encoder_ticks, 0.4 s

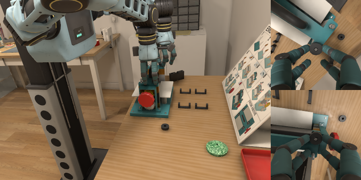R joints 115 32 -119 115 -76 68 -23, 402 -91 945, 0 0 -100, 14 -99 0, 23, tips 19 -19 131, 19 20 131, -19 19 131, -19 -20 130. L joints 88 36 -90 107 -92 89 -165, 435 91 944, 0 -1 -100, -55 83 -1, 23, tips 18 20 131, 19 -19 131, -19 -19 130, -19 19 130. Torso joints 693. Base. Camera 546 -757 1257, -26 85 -46, 96 24 -10
3361,2409,693,3359,1180,2821,1790,23,19,-19,131,19,20,131,-19,19,131,-19,-20,130,3045,2453,1023,3268,999,3057,173,23,18,20,131,19,-19,131,-19,-19,130,-19,19,130,693,0,0,2048

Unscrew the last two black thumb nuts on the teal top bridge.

3327,2444,721,3349,1156,2851,1205,6,19,-5,126,19,1,123,-19,2,124,-19,-3,124,3035,2483,1031,3315,989,3062,752,5,18,2,124,19,8,118,-19,5,120,-19,-5,120,693,0,0,2048
